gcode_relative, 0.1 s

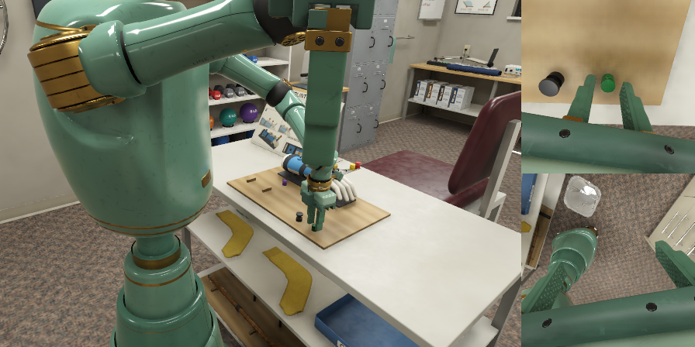R 397 -437 535, 0 0 -100, 0 -100 0, 110. L 408 204 35, 1 1 -100, 60 -80 0, 31. Base. Camera 397 -725 620, -15 89 -42, 98 18 3

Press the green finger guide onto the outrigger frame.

T2 G91 G1 X-0.4 Y-0.1 Z-2.8
